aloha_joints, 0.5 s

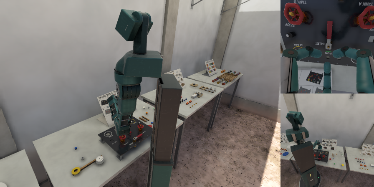R joints 66 13 103 -50 -111 -106, 139 -363 147, -9 -3 -100, 94 32 -9, 31, tips 0 -24 136, 21 12 136, -21 12 136. Torso joints 796. Base. Camera 24 683 899, -1 -91 -42, -100 -1 4
[1.156, 0.232, 1.795, -0.865, -1.941, -1.848, 0.21, 0.000, -0.024, 0.136, 0.021, 0.012, 0.136, -0.021, 0.012, 0.136, 0.796, 0.000, 0.000, 0.000]

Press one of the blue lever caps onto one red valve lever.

[1.156, 0.233, 1.793, -0.865, -1.941, -1.848, 0.88, 0.000, -0.077, 0.154, 0.068, 0.039, 0.153, -0.068, 0.039, 0.153, 0.796, 0.000, 0.000, 0.000]
